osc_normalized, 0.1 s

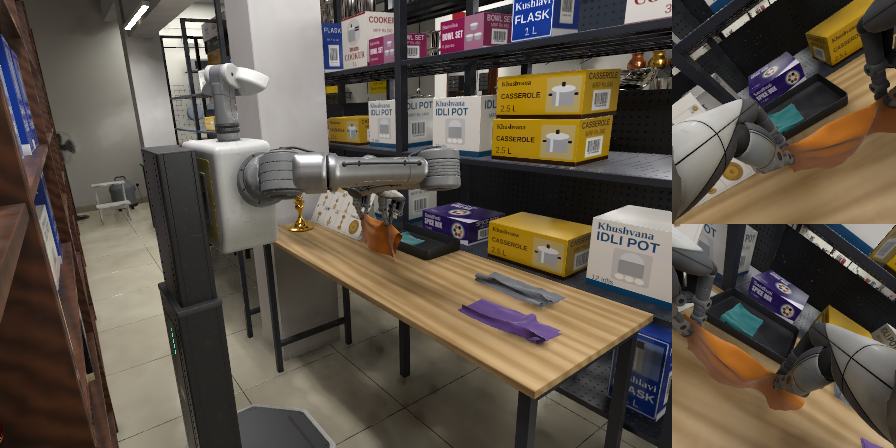R 586 -31 174, 0 10 -99, 100 0 0, 0, tips 17 41 135, 18 55 135, 7 49 68, -11 46 60. L 593 130 163, 0 -10 -99, -100 1 0, 0, tips 17 -42 135, 18 -57 136, 7 -48 68, -11 -47 60. Base. Camera -339 -1153 597, 51 81 -28, 84 -54 -6

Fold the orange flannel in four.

[0.045, -0.001, 0.023, 0.000, 0.000, 0.000, 0.99, 0.000, 0.000, 0.000, 0.000, 0.000, 0.000, 0.000, 0.000, 0.000, 0.000, 0.000, 0.000, 0.050, 0.003, 0.001, 0.000, 0.000, 0.000, 0.99, 0.000, 0.000, 0.000, 0.000, 0.000, 0.000, 0.000, 0.000, 0.000, 0.000, 0.000, 0.000, 0.000, 0.000, 0.000]
